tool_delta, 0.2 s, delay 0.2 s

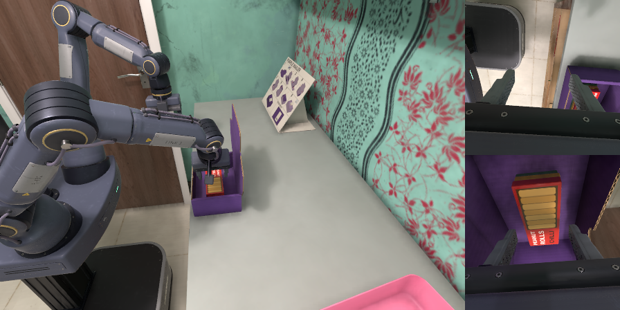R -88 526 630, -4 91 40, -99 0 -11, 74. L -251 433 788, 1 100 -7, 99 0 11, 78. Base. Camera 1402, -3 58 81, 100 4 0

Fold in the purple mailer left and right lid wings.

R504502419504499498486 L495614458500478500466 B500500500
